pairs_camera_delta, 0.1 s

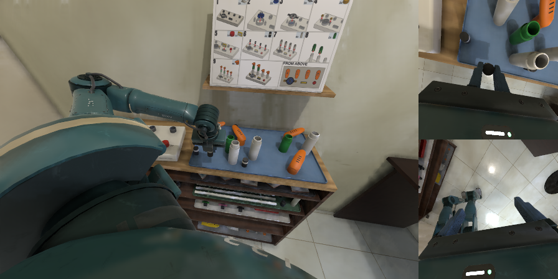R 427 333 34, 0 75 66, 65 50 -57, 110. L 4 38 588, 5 46 89, 99 8 -10, 23. Base. Head 49 41. Camera 530, 0 -75 -66

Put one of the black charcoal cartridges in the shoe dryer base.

R: position x=+0 y=+0 z=+0 rotation rx=+0.0 ry=+0.0 rz=+0.0 | L: position x=-50 y=-21 z=+15 rotation rx=+0.1 ry=-0.3 rz=-0.1 grip=-10 | base forward=+0 left=+0 turn_left=+0.0 | head pan=-0.1 tilt=+0.0
